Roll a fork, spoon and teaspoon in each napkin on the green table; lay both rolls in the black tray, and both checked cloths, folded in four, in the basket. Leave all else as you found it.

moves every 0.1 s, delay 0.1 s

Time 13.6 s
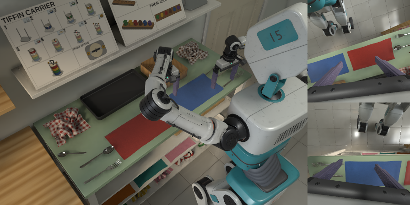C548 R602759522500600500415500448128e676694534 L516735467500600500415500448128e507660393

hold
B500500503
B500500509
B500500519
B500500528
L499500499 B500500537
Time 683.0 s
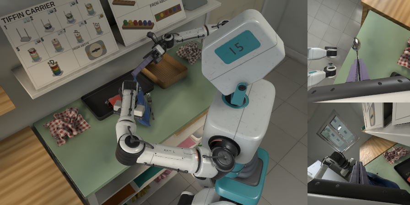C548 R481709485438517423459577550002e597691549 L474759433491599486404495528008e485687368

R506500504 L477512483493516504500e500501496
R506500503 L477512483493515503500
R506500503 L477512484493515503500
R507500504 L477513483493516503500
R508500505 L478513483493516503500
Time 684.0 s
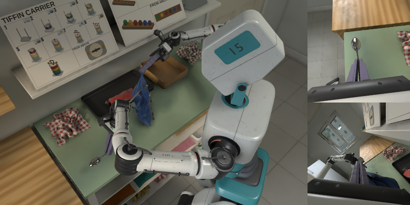C548 R490709490438517424459576550002e606692551 L451773416470592474433499574008e484693363

R511500505 L495514496e499504501
R512500505 L496514498e499504502
R511500506 L497514498e499506501
R510500505 L498512498e500504498
R508500504 L498510498
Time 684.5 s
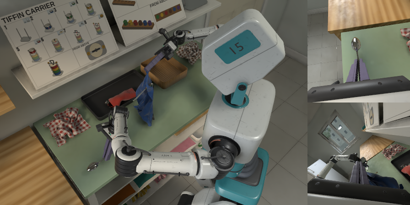C548 R496710493438517424459577550002e613693551 L448781415469591473435500576008e484696363

R506500503 L499507499
R504500502 L499505499
hold
hold
hold
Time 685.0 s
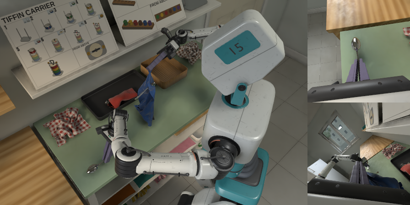C548 R499710494438517423459577550002e616694551 L448784414469591473434500576008e484697363

hold
hold
hold
L500501500
L500503500
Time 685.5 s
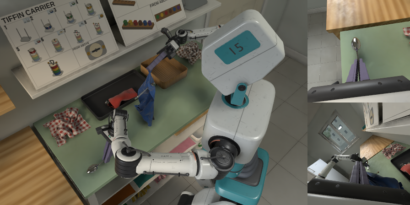C548 R499710494438517423459577550002e616694551 L448784414469591473434500576008e484697362

L500506500
L500507500500501500510
L500506500500501500504
L500503501500500500517
L501496502
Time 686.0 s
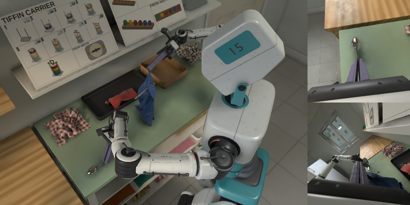C548 R499710494438517423459577550002e616694551 L448787414469591474435500576010e484699363

L503489502500500500509
L504482503
L504477504
L505475506502500499500
L507476509504500497500
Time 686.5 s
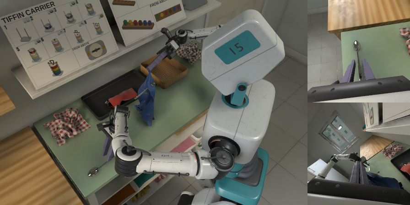C548 R499710494438517423459577550002e616694551 L450778416469591474435499576027e484696363

L509477514507500493500
L510479519510500490500
L511479521511500489500e501495496
L511479522512500488500e501496496
L511479522513500488500e501497495
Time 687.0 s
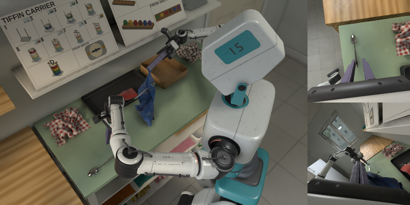C548 R499709494438517423459577550002e616694551 L455766425484598490435497576027e485692360

L511479522513500488500
L512478523512500489500
L512478523512500489500
L512478522513500488500
L511478522513500488500
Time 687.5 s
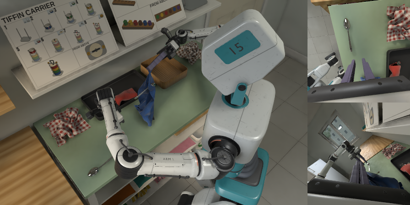C548 R499710494438517423459577550002e616694551 L461754437506599514434494575027e485691359

L511477522512500488500
L510478521511500489500
L508483516509500492500
L505489510506500495500e500499501
L503494505503500497500
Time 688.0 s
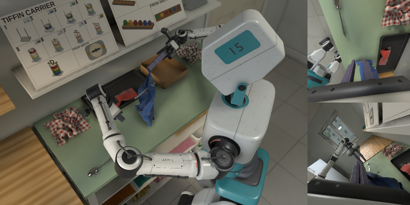C548 R499710494438517423459577550002e616694551 L467743448524591533433492573027e484694360

hold
hold
hold
L501501500502498501500
L503502502503496502500
L505502503504494503500
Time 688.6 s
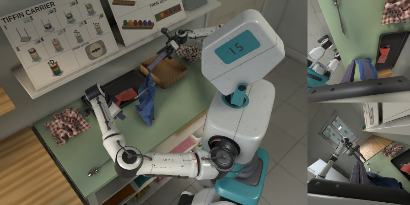C548 R499710494438517423459577550002e616694551 L467742449525590535432491572027e484694359

L507503505506492505503
L508503506509489506500
L510503506510487506500
L511503506510487506500
L510504507510487506500
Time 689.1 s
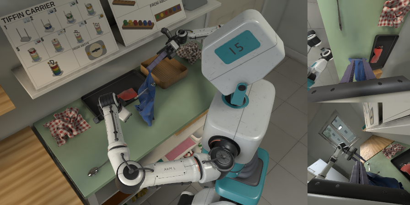C548 R499709494438517423459577550002e616694551 L471743451509586550422475557030e486696346

L510503507510487506500
L511503506510487507500
L510503506511488507500e506500486
L510503507511489506500
L508502508511491506500
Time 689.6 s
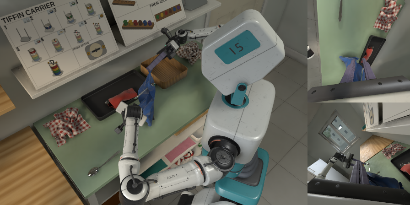C548 R499710494438517423459577550002e616694551 L477745455484574565415456530030e490697336

L507503510512493507500
L506504512514496508500
L505503515515499509500
L504503516515501510500
L503503516515501510500
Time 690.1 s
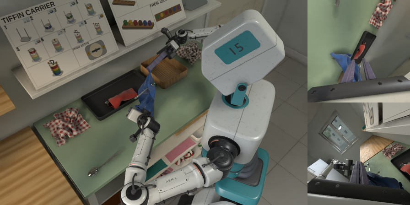C548 R499710494438517423459577550002e616694551 L481747461468553579420440508030e490706334

L504502516516502510500
L504502515516502510503
L504502515516502510500
L505502515515502510500
L504502512513501509500e515539505
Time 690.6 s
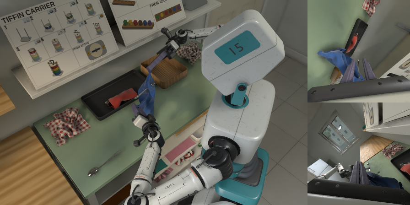C548 R499710494438517423459577550002e616694551 L484749470464522591432427491030e493729335

L504502510512501508500e515534504
L503502507509501506500e513526503
L502501504505500504500e509517502
L501499502
hold
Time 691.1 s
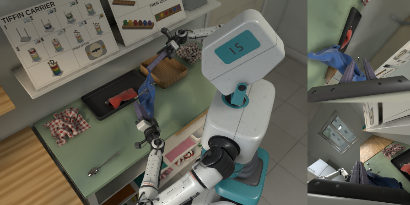C548 R499709494438517423459577550002e616694551 L486750474464500593441422478033e500745337

hold
L499500503
L497501506500500500497
L495501509
L494501512
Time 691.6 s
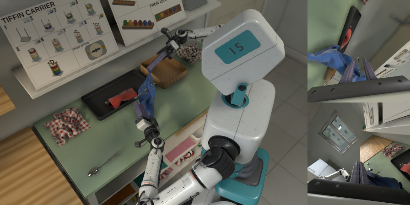C548 R499710494438517423459577550002e616694551 L485750476464500593442422478033e500746338

L494501513500500500496
L495501513500500500496
L495501512
L496501511
L496500511
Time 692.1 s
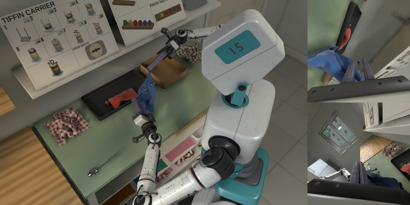C548 R499710494438517423459577550002e616694551 L482751483464500593442422477026e499747345

L496500511500500500486
L496500508
L497500505
L499500503
L500500501
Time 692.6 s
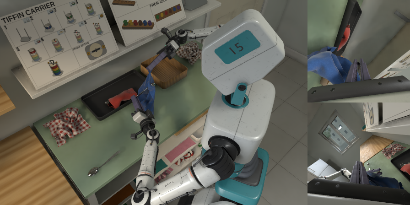C548 R499709494438517423459577550002e616694551 L480751488464500593442422477012e497748350

hold
L500500500500500500488
hold
hold
hold
hold
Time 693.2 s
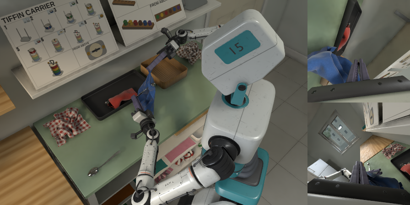C548 R499710494438517423459577550002e616694551 L480751488464500593442422477008e497748350

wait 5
L499499499499500502500
L498497499499500504500
R501500501 L497494499497500507500
L495491498496500510500
R501500502 L494489498495500513500
R501501502 L493487497494500515500
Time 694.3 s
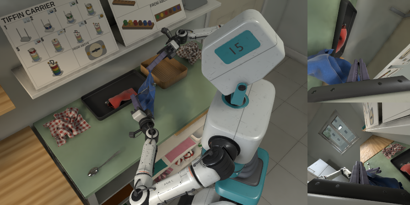C548 R499710494438517423459577550002e616694551 L479748488464500593450416481008e495744350

R502501502 L494486498494500516500e489477499
R502501502 L496485498494500516500
L497485498494500516500
R501501502 L497485499494500516500
R501501502 L497485500494500516500
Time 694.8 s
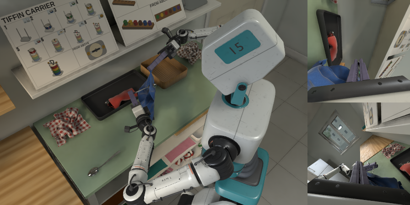C548 R500710495438517423459577550002e617695552 L476741486464499593478403491008e490733349

R502501502 L499485500493500516500
R502501502 L500485500493500516500
R502501502 L501484500494500516500
R501501502 L502485500494500516500
R501500502 L502485501494500516500
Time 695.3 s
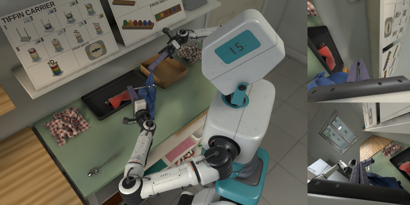C548 R501711496438517423459577550002e618695552 L476732486465500594508400503008e487722350

R502500501 L503485502494500516500
R502500501 L505486502493500516500
R502500502 L506486502493500517500e497476507
R502500502 L507486502493500517500e497475506
R502500502e502500500 L507487503494500516500e499477507
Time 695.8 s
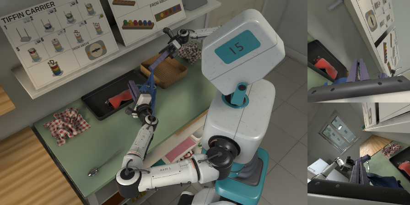C548 R502711497438517423459577550002e619696552 L478724487465500593538409514008e485710352

R502500502e502499500 L508488503494500516500
Re502499500 L509488503493500517500
R501501502 L510490504493500517500
R502499502 L510490504493500516500
R502499502 L511491504493500516500
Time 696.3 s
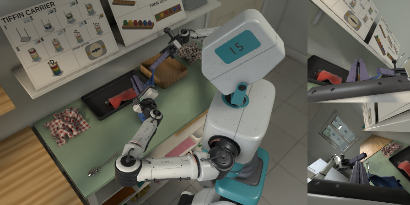C548 R503712498438517423459577550002e619696552 L482717489464499593564427524008e484698356

R502499502 L512491504493500517500
R502500502 L512493505493501517500
R502499502 L513494505493501516500
R502499502 L514496505493500516500
L514496505493500517500
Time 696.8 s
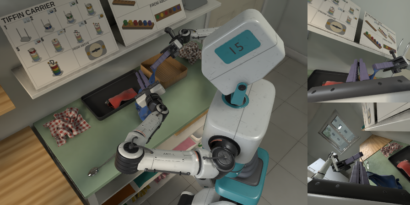C548 R504712499438517423459576550002e621696551 L488711491465499594583453531008e485688362

R501499502 L514497505493500516500
R501499502 L512498504494500514500
R502500502 L510498504495500512500e507483512
L507500503496500509500
L505501502497500505500
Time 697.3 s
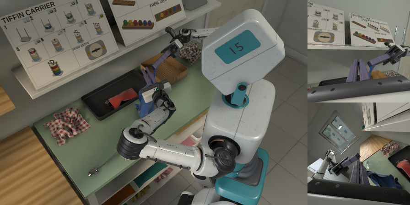C548 R504712500438517423459576550002e621697551 L495709494464499593592481535008e488678370

L503501500498500502500
L501502500
hold
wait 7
R500498500 L500503500
R500497500 L501504500
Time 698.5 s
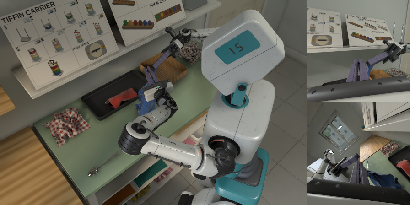C548 R505712500438517423459576550002e621697551 L496709494464499593593486535008e489676371

R499496500 L501505500
R499495500 L500506500
R500494500 L500507500
R500494500 L500508499
R500494500 L501508499
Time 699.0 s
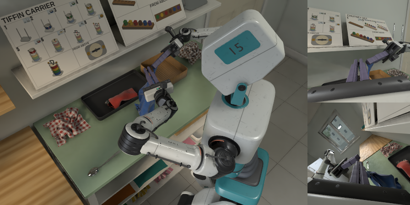C548 R504711499438518423460576550002e621696551 L497709494464498593593486535008e489677372

R499494500 L500508500
R499495500 L500508500
R499494500 L500509499
R500494500 L501509499
R500494500 L501510500
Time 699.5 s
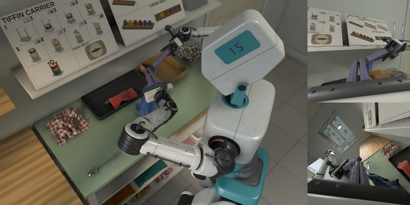C548 R504709499438518424460576551002e621696551 L497710494464498593593486535008e488678372

R500494499 L500510500
R500494498 L500510500
R501494498 L498510500
R500499499 L499504501
R500498499 L500504501
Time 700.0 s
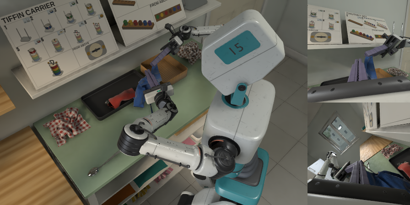C548 R503707499438517424460576550002e621695551 L497713494465499594593486535002e488680373

hold
L499504500499500500500
hold
L499503500
hold
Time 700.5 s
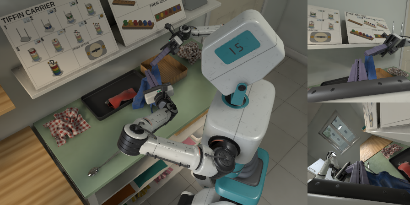C548 R503707499438518424460576550002e620695551 L497713494465498594593487535002e488680373

hold
hold
hold
hold
hold
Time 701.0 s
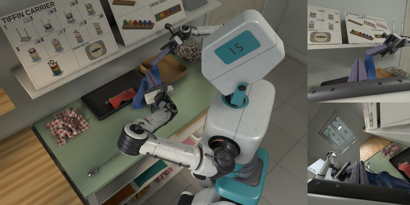C548 R503707499438517424460576550002e621695551 L497713494465499594593487535002e488680373

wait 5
R501500500 L498503499499500498500
R501502501 L497503498500500496500
R501506502 L496503497501500494500
R501509502498499501500 L495503496502499492500
R502512503 L494502494504500489500
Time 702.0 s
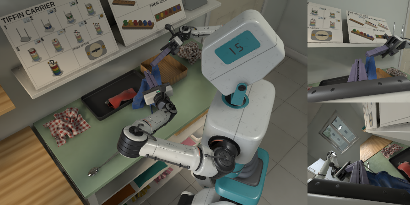C548 R504708499438517424459576550002e621696551 L496714493465499594592482534002e487681371

R502514504e501501500 L493500493505500487500
R502515503 L492499492505500487500
R502515503 L492499491506500487500
R503516503 L492500491506500486500e498512485
R503516502 L492500491506500486500e499510486
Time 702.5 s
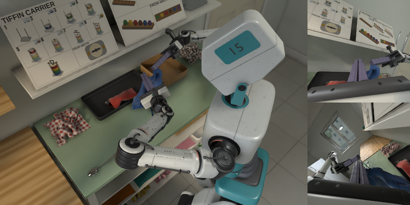C548 R505715501438515423458577548002e621698552 L493714489465500594585459532002e485687363

R503516502 L492500491506500486500
R502515502 L492501492506500486500
R502515502 L492500492505500487500
R502515502 L492500491505500487500
R503515501 L492500491506500486500
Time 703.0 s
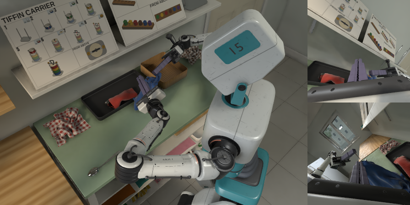C548 R506724502438515423458577548002e622700552 L488715485465500594571435527002e485693355

R502515500 L492500492506500486500
R502515500 L492500492505500486500
R502515500 L492501491505500486500
R502515499 L492500491506500487500
R502515499 L493500492505500488500
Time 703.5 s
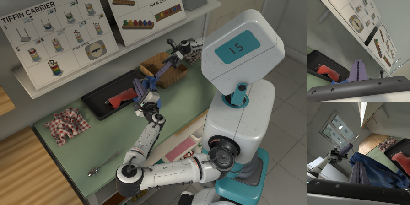C548 R507732502438515423458577548002e622702552 L484715480464500593550416519002e486700346

R502513499 L493500494504500489500
R502511499 L495500495504500491500
R502508499 L496500496503500494500
R501505499 L498500497502500496500
R501503500
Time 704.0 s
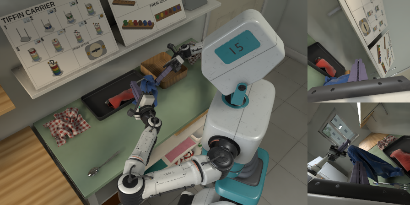C548 R508738502438515423458577548002e621704552 L481715477465500594534407513002e487704341

hold
R500502501 L499498500
hold
hold
hold
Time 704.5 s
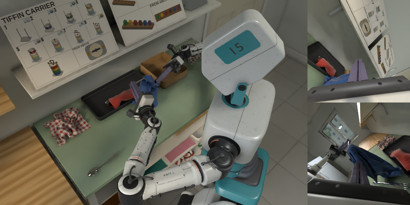C548 R508739502438515423458577548002e621705552 L480715476465500594533406513002e487704341

hold
hold
hold
hold
hold
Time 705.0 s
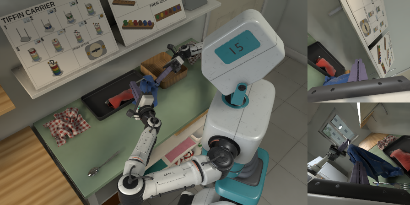C548 R508739502438515423458577548002e621705552 L480715476465500593533406513002e487704341

hold
hold
hold
hold
hold
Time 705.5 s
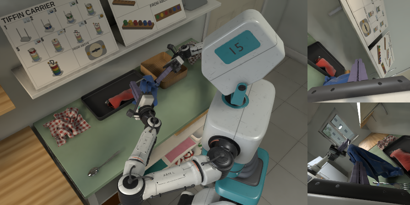C548 R508739502438515423458577548002e621705552 L480715476465500594533406513002e487704341

hold
hold
hold
hold
hold
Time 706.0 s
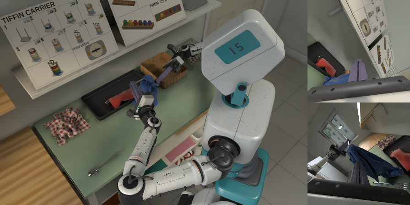C548 R508739502438515423458577548002e621705552 L480715476465500593533406513002e487704341

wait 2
R501499501
R501496501
R502492501
R502487501
R502483501
